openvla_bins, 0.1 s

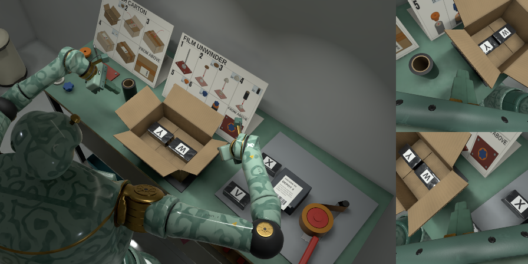R 107 65 1300, -18 9 98, 94 -27 20, 0. L -311 -159 1442, 61 44 66, 0 83 -55, 0. Base. Camera 1312, 1 -55 -83

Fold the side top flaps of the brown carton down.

126 131 134 128 128 128 0 130 133 133 128 128 128 1 128 128 128
